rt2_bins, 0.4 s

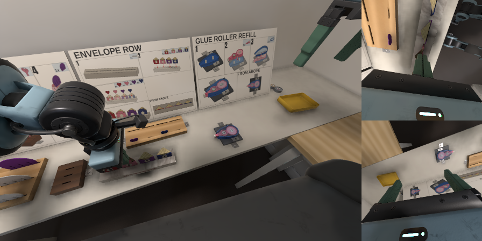R 418 -401 1102, 0 0 -100, 0 100 0, 110. L 384 114 874, 0 0 -100, -100 -2 0, 1. Base. Camera 213 -17 1224, 62 -14 -77, -23 -97 0

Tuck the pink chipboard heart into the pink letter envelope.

0 128 128 128 128 128 128 0 127 128 127 128 128 126 230 128 128 128
